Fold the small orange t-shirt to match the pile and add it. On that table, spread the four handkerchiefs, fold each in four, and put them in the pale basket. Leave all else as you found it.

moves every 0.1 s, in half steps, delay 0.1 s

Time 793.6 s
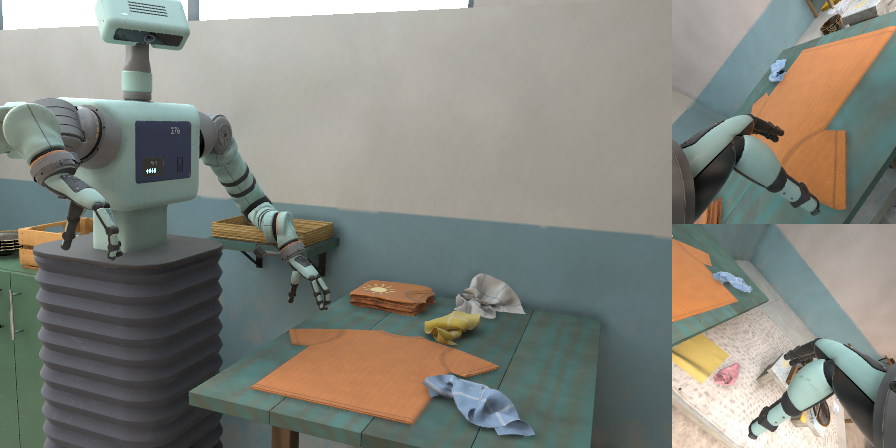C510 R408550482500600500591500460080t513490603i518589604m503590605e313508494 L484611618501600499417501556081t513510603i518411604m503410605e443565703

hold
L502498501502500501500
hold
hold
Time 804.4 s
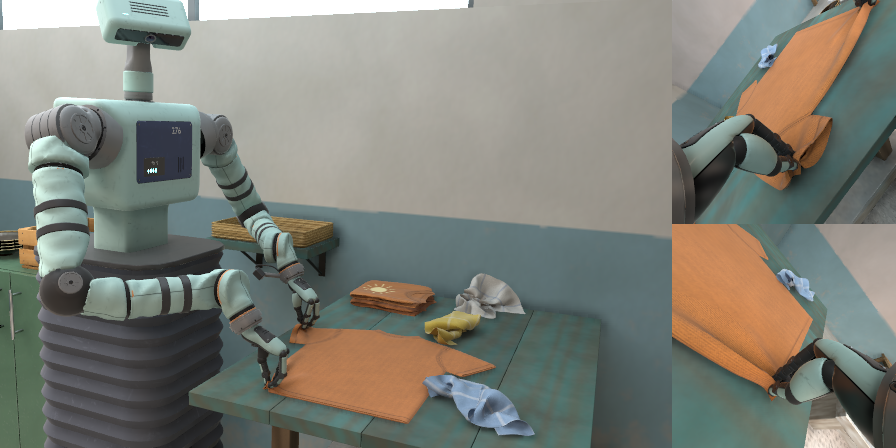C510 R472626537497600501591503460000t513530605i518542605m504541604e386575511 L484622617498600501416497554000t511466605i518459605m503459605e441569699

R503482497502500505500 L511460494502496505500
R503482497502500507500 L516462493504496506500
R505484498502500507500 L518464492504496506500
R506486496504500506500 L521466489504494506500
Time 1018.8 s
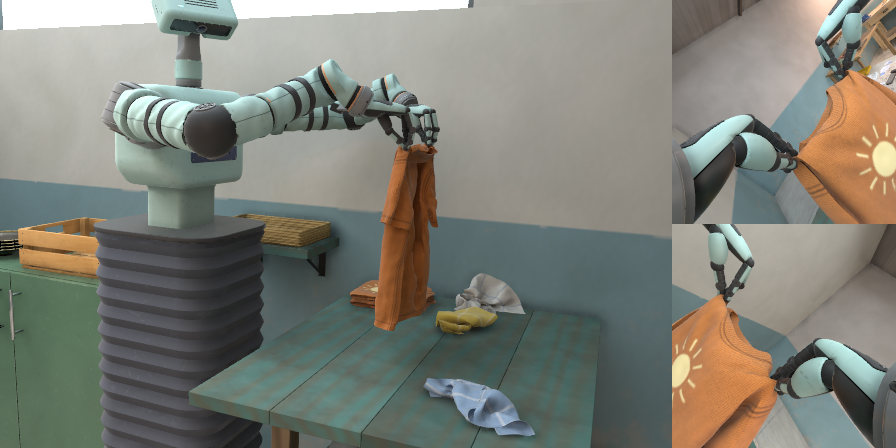C510 R539511570542591503590458507000t511538604i519542606m503537604e448506520 L557511610525591467444542572000t512465605i519457606m504466603e513496710

R589500459500500494500 L589498459495500496500
R589500459501500492500 L591498460494500493500
R579498462501502492500 L582498465494500493500
R566498468499502491500 L569496471494498493500
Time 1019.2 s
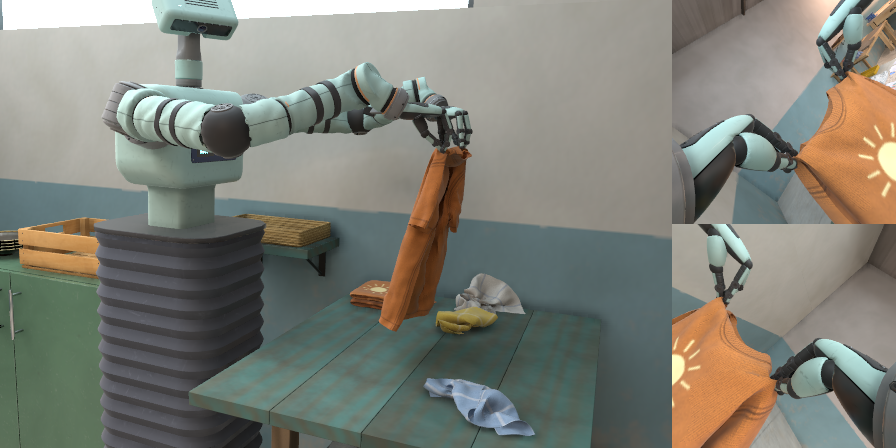C510 R558512561545589504589455507000t511538604i519542605m503537604e455505528 L576512602527589464445545570000t512465605i519457606m504466603e517498696

R555496474499500491500 L557496475494498493500
R545498479501500492500 L545496479
R535500481499502491500 L536498484496498494500
R524500488498502493500 L524500488494498493500
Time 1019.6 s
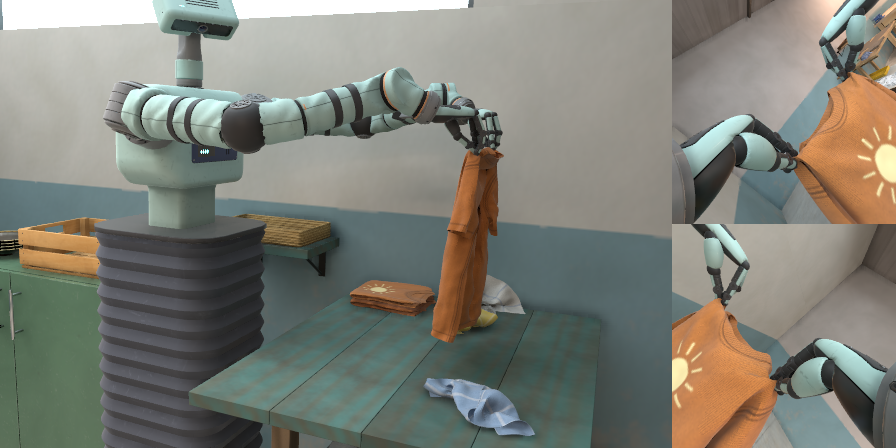C510 R571513556550587504587450506000t511538604i519542605m503537604e460503535 L589512596530587461446549569000t512465605i519457606m504466603e518500685

R513504494500500494500 L512504492
R501522498501500498500 L501522498
R493542502 L495542502
R488562504499500502500 L490564505502500501500
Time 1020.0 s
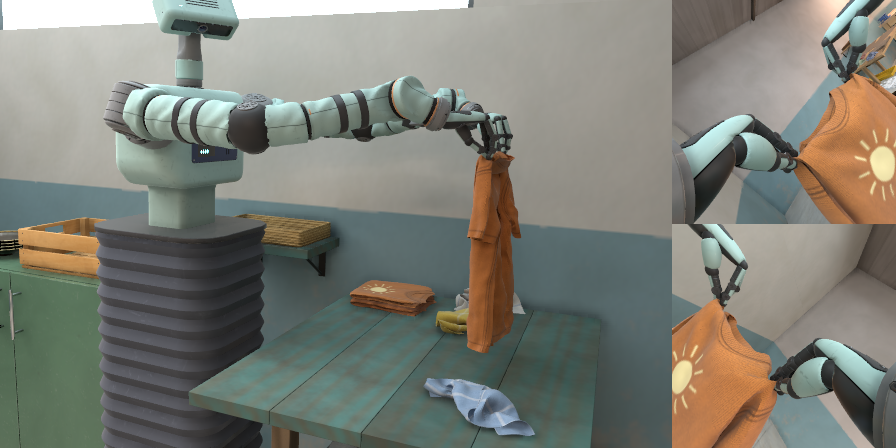C510 R574517554551586504585448506000t511538604i519542605m503537604e460506536 L592517595532586459447552567000t512465605i519457606m504466603e518504683

R486578503 L485576505504500501500
R485576505500500504500e493534502 L483572504504500501500
R483566506500500506500 L483564504503500503500
R477558508500500506500 L478558507505500504500
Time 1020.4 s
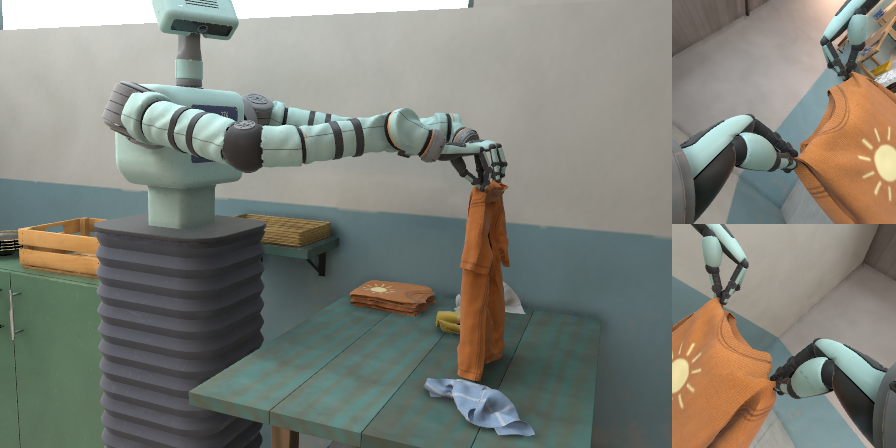C510 R572533555549587503587451507000t511538604i519542605m503537604e458514535 L590533596531587461446549569000t512465605i519457606m504466603e517511686

R474554511500500506500 L472554511505500504500
R469550514500500506500 L467550513505500504500
R464550516500500506500 L464550514505500504500
R459548516500500506500 L459548516505500504500
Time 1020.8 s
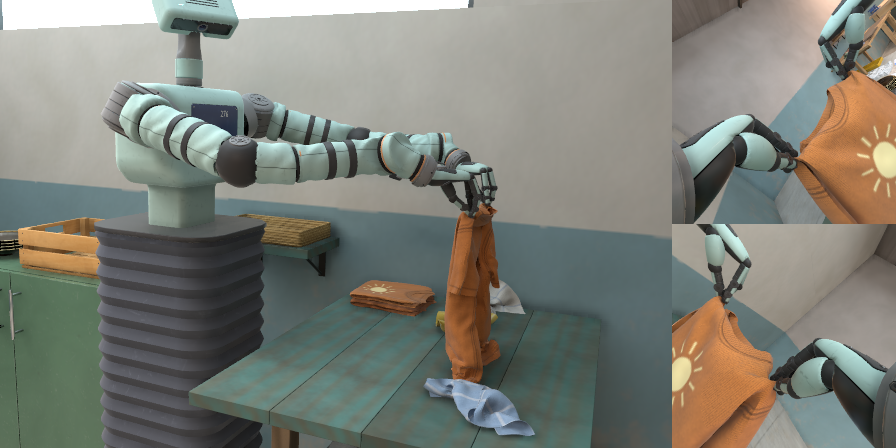C510 R566546558545589503589455507000t511538604i519542605m503537604e454523534 L584546599528589465445545570000t512465605i519456606m504466603e515518690

R454546519500500506500 L454546519505500504500
R449546521500500506500 L449544521505500504500
R446544522500500506500 L446542522507500505500
R444542523500500506500 L441542524507502505500
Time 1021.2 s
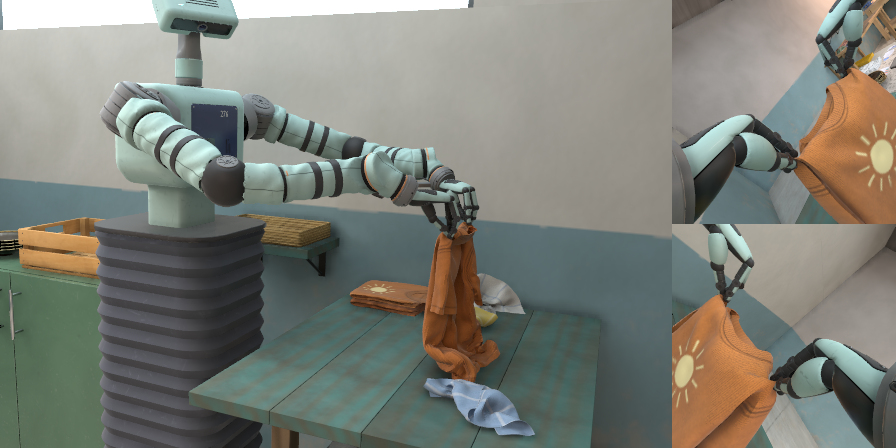C510 R556557562541591502591459507000t511538604i519542605m503537604e447532531 L574557603526591468443541572000t512465605i519456606m504466603e512524698

R439540525502500507500 L436540527505502504500
R433536528501500509500e466532489 L433536528505500504500
R433534530499500508500e467528491 L433534528504500506500
R446526524 L444526523505500504500
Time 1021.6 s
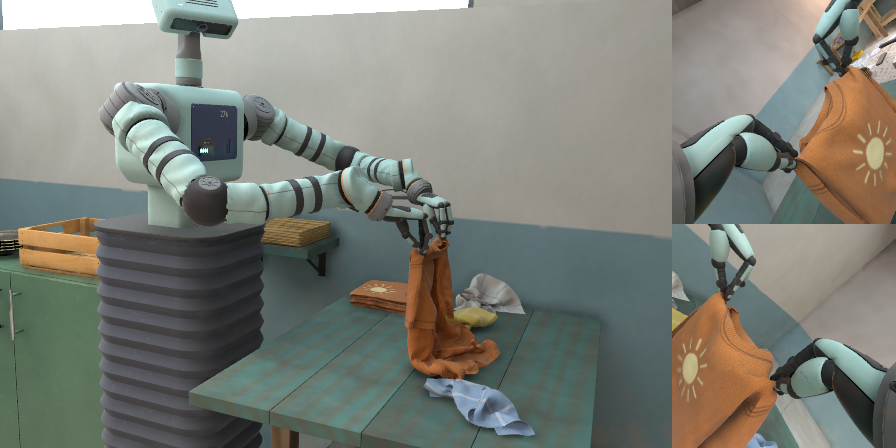C510 R542567568536593502593464506000t511538604i519542605m503537604e439540529 L560567609523593472443536573000t512465605i519456606m504466603e506531707

R459516516500500504500 L459516516503500503500
R477508508 L477508508
hold
hold
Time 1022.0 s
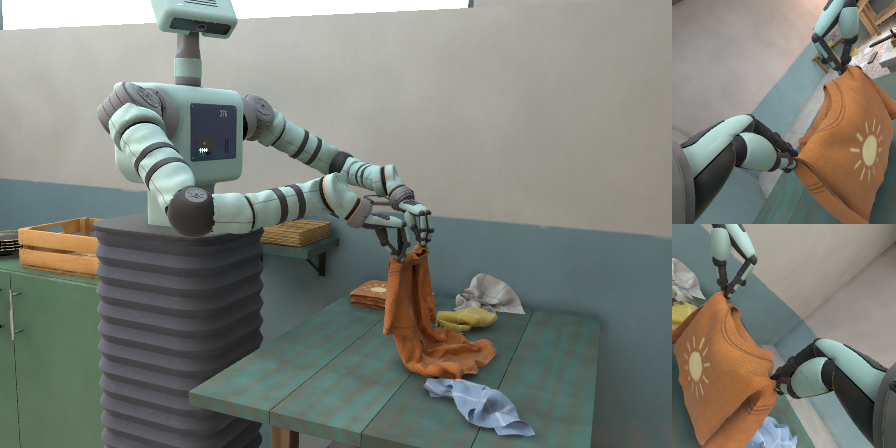C510 R535570571534594502594466506000t511538604i519542605m503537604e436543529 L553570612521594473442534574000t512465605i519456606m504466603e504533710

hold
hold
hold
R496496500
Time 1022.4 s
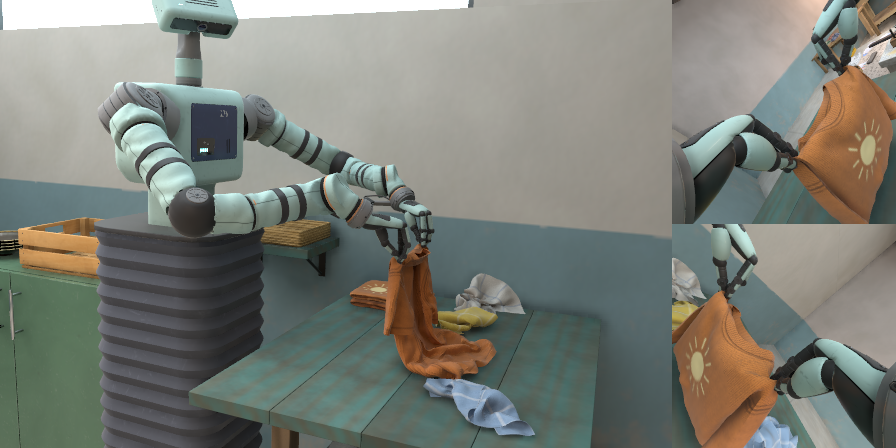C510 R536570571534594502594466506000t511538604i519542605m503537604e436543529 L553570612521594473442534574000t512465605i519456606m504466603e504533710

hold
hold
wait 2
R501496503 L500496500 B499499500
R505496504 L503496503 B497498500
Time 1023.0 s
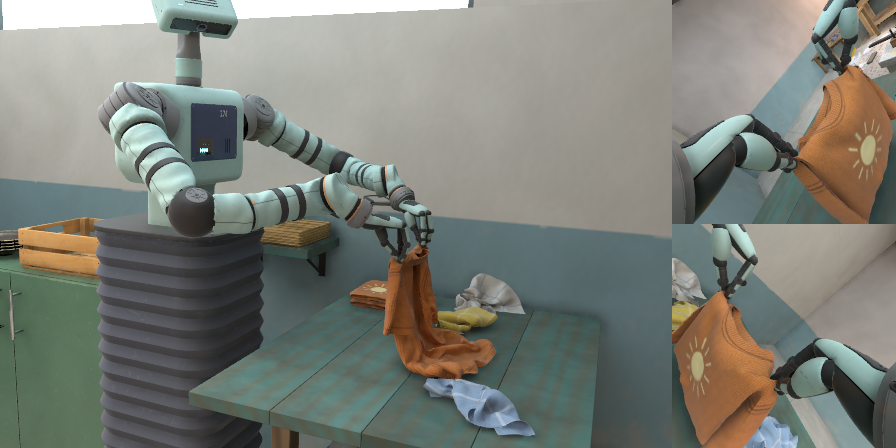C510 R536570571533594502594466506000t511538604i519542605m503537604e436543529 L554570612521594473442534574000t512465605i519456606m504466603e504533710

R507496505 L507496505 B496496500
R509496505 L510494506 B495494500
R513498505 L513496505 B493493500
R517496505 L517496505 B492492500
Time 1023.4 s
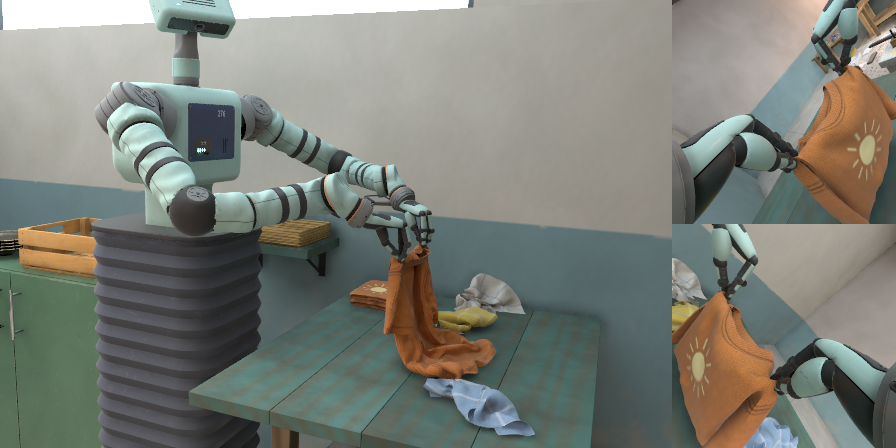C510 R536570572533594502594467507000t511538604i519542605m503537604e436542530 L554570613521594473442534574000t512465605i519456606m504466603e501531709

R520496508 L520496508 B491491500
R522496509 L522496509 B490491500
R524496509 L524496509 B489490500
R523496511 L525496512 B489489500
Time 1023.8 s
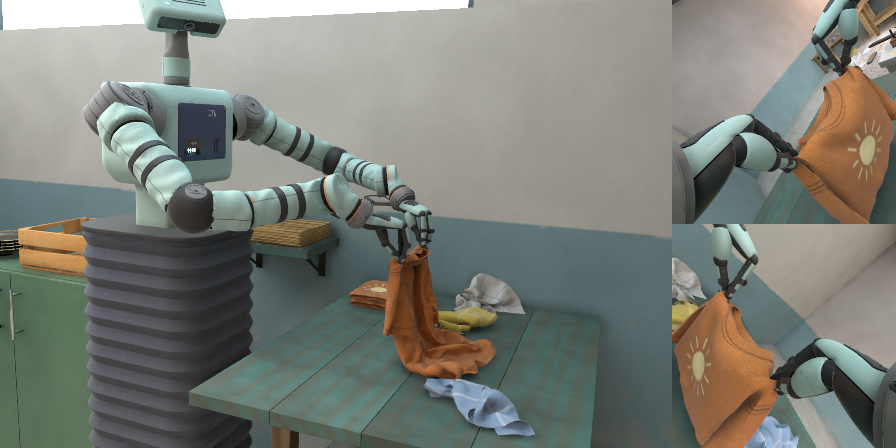C510 R536570572533594502594467507000t511538604i519542605m503537604e435540532 L554570612520594473442534574000t512465605i519456606m504466603e497529706

R523496511 L523494511 B489489501
R525496508 L524496509 B490490501
R524496509 L524498509 B490490500
R522496509 L524496509e512480492 B490490500
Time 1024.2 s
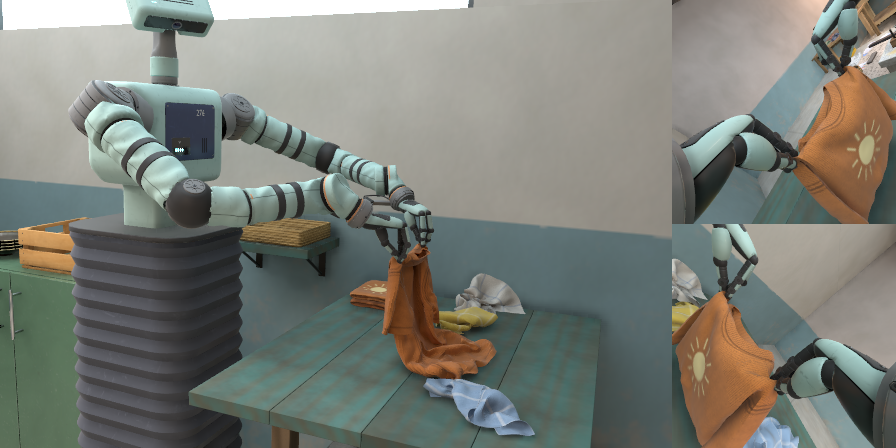C510 R536570572533594502594467507000t511538604i519542605m503537604e434538534 L554570613521594473442534574000t512465605i519456606m504466603e492525703

R520496510 L520496508 B491491500
R517496507 L516494508 B492492500
R512496507 L514496508 B493493500
R511496504 L511498504 B495495500
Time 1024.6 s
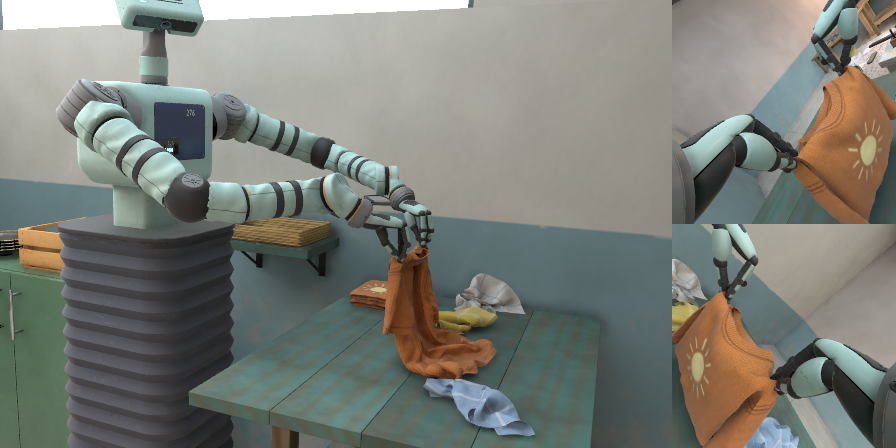C510 R535571572533594502594467507000t511538604i519542605m503537604e432536536 L553570613521594473442534574000t512465605i519456606m504466603e489522701

R507498503 L507496503 B496497500
R505498504 L504496501 B497498500
hold
L497496501
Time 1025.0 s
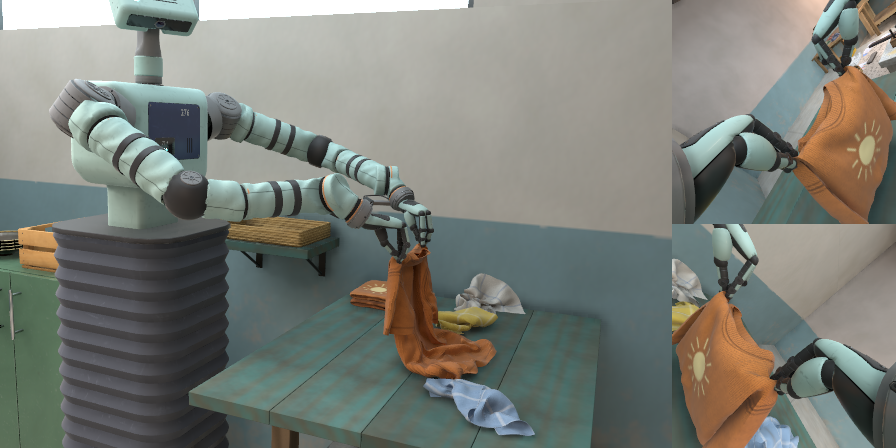C510 R535570572533594502594466507000t511538604i519542605m503537604e432536537 L553570613521594473442534574000t512465605i519456606m504466603e488522700

hold
hold
hold
hold
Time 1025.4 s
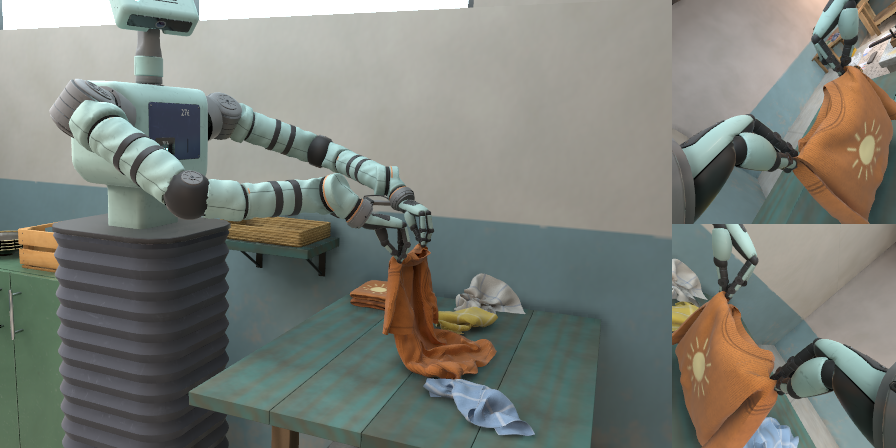C510 R535570572534594502594466507000t511538604i519542605m503537604e432536537 L553570613521594473442534574000t512465605i519456606m504466603e488522700

hold
hold
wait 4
R483508504 L483508504
R470520510499500502500 L470520510502500501500
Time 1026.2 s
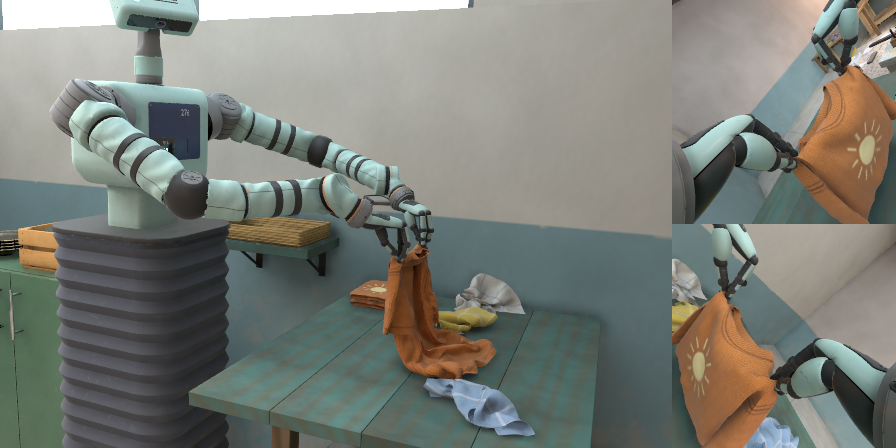C510 R534572573533594502594467507000t511538604i519542605m503537604e431537536 L552571614521594473442534574000t512465605i519456606m504466603e488522701

R457532516 L456532515
R447542520501500503500 L447542520503500503500
R444546523500500504500 L444546521
R446546522500500504500 L445546519504500501500
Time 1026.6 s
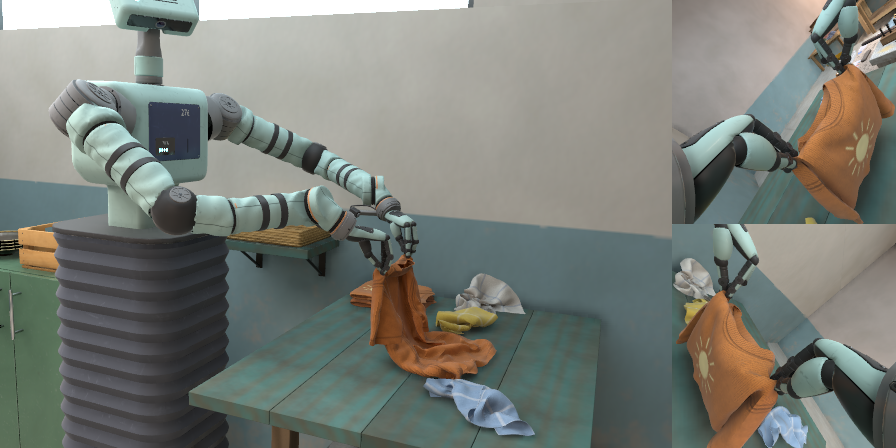C510 R524581577531595502595469507000t511538604i519542605m503537604e424545536 L542581618519595475441531574000t512465605i519456606m504466603e482529707

R449544521500500504500 L446544518504500501500
R450544519 L448544518503500503500
R452542520500500504500 L450542519503500503500
R452540520e473524502 L452540518503502503500
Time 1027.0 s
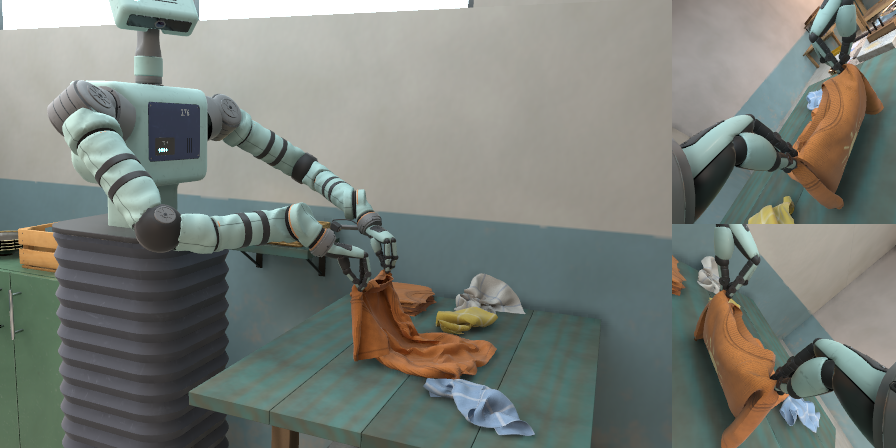C510 R513591582528596502596472507000t511538604i519542605m503537604e417553537 L531591623518596477440529575000t512465605i519456606m504466603e475537712

R452540518499500504500 L455540517503502503500
R455538517500500504500 L455538517504500501500
R457536517500500504500 L457536517504500501500
R459536516499500504500 L457536516503500503500
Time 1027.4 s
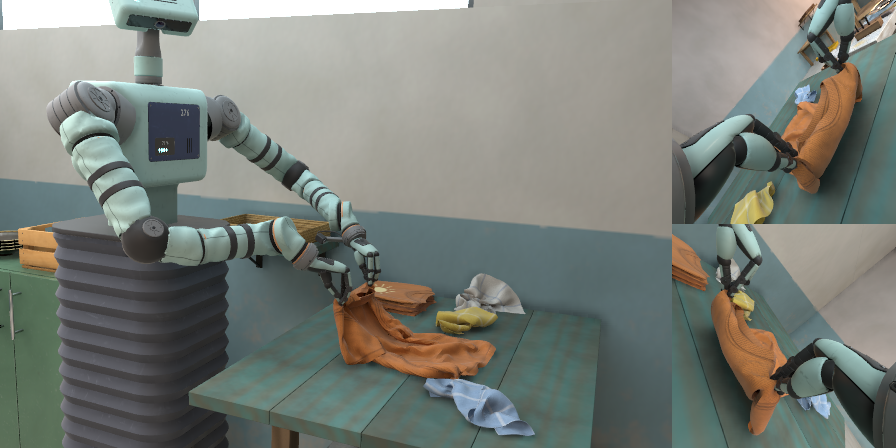C510 R503600586526597502596474507000t511538604i519542605m503537604e410559539 L521600627516597480440526576000t512465605i519456606m504466603e468542715

R459534516500500504500 L460534514503500503500
R459534516500500504500 L460532514504500501500
R462532515499500504500 L462532515504500501500
R464530514499500504500 L464532514504500501500
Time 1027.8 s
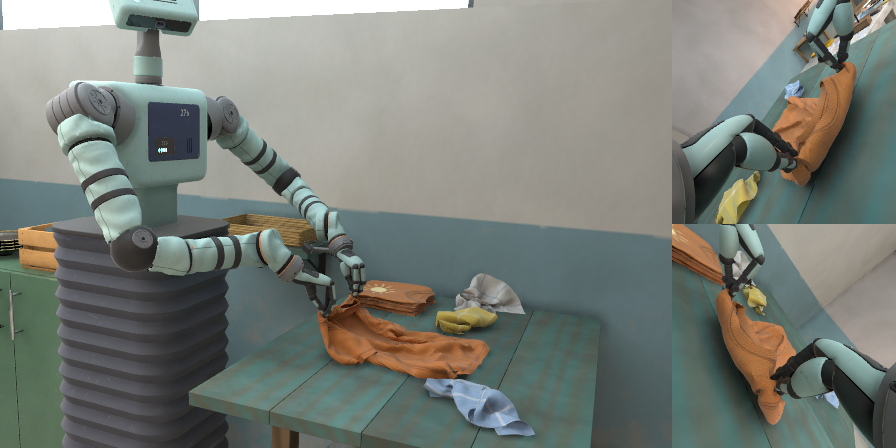C510 R495609590523597501597477507000t511539604i519542605m503537604e404563541 L513609630514597482440523577000t512464605i519456606m504466603e461547718

R464530514500500504500 L464530514503500503500
R467528513 L465528512503500503500
R470526512501500503500e483508504 L468526511
R468526511e485508505 L470526512502500501500
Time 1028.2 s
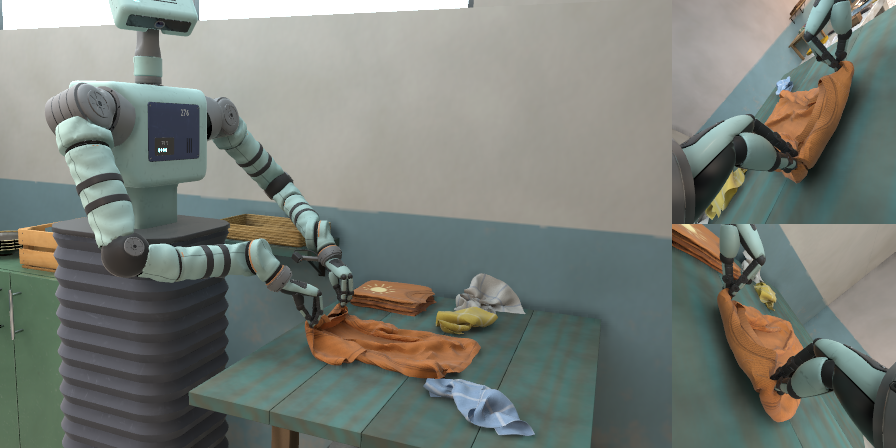C510 R488616593520598502598480507000t511539604i519542605m503537604e399566543 L506616633512598484440520577000t512464605i519456606m504466603e456550719

R470524512499500502500 L470524512504500501500
R472524511499500502500 L472522511
R475522510499500502500 L474522511502500501500
R475520510500500504500 L475520510502500501500
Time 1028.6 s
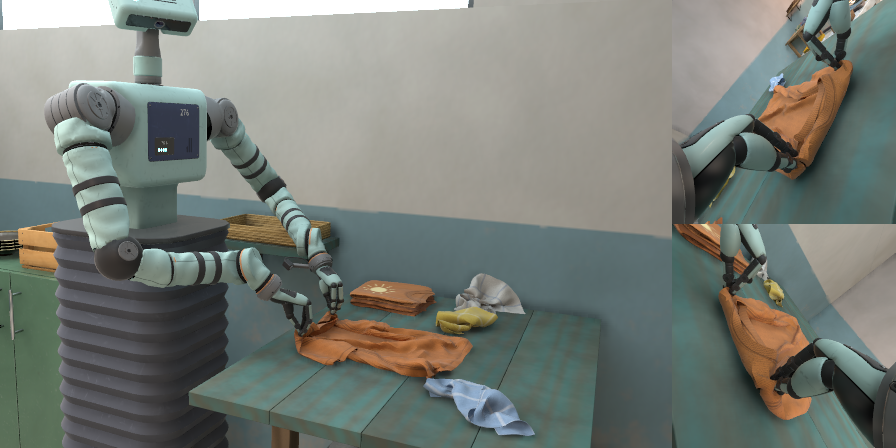C510 R482622595519598501598481507000t511539604i519542605m503537604e395569545 L500622636511598485439519577000t512464605i519456606m504466603e451553720

R480516507 L481516505
R486510503 L486510503502500501500
R491502501 L490502503
hold
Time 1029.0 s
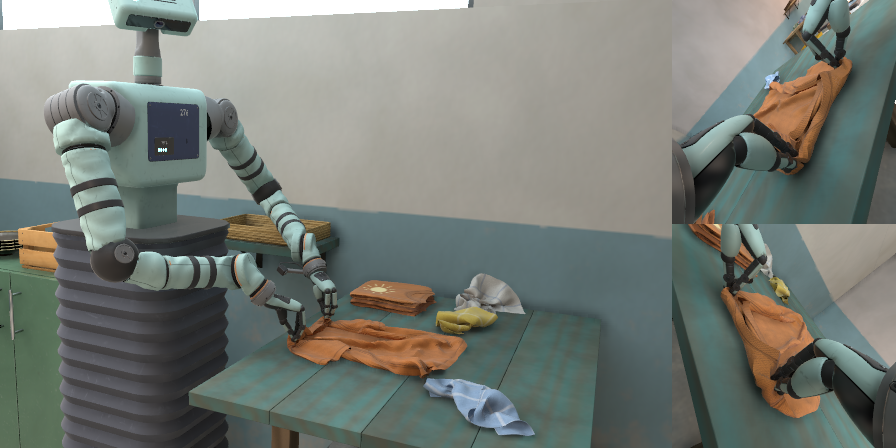C510 R479625597517598501598483507000t511539604i519542605m503537604e394570546 L497625637511598486439517578000t512464605i519456606m504466603e448554720

hold
hold
R498498499
L499498497
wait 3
Rt506531481i496477487m501491494 Lt506463478i495527484m501505495
Rt504511494i498493496m500506500 Lt503484492i498508496m499490502
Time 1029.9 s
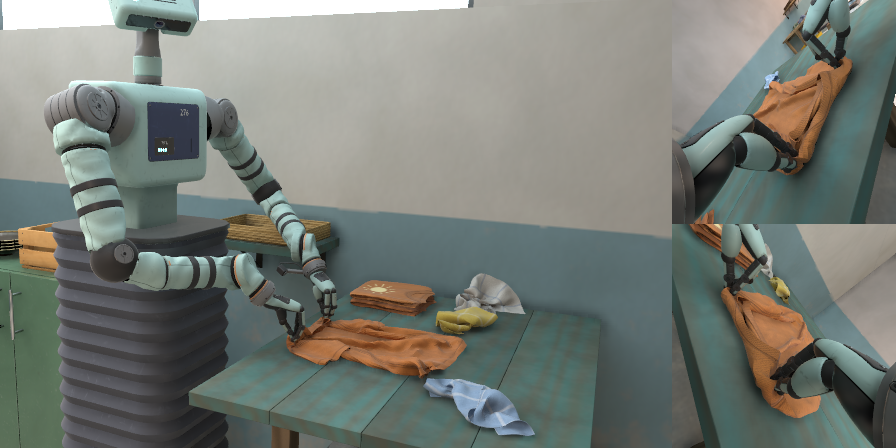C510 R479625597517599501598483507000t511539604i519542605m503537604e394570546 L497625637511598486439517578000t512464605i519456606m504466603e448554720

Rt502487500i500513500m499518501 Lt501509499i499490499m498477502
Rt502477501i500519500m500522501 Lt502518500i499483500m499473503
Rt503474502i499520499m500515501 Lt502525500i498483498m500481502
Rt501485500i499512499m501510500 Lt500516500i499489499m501491500
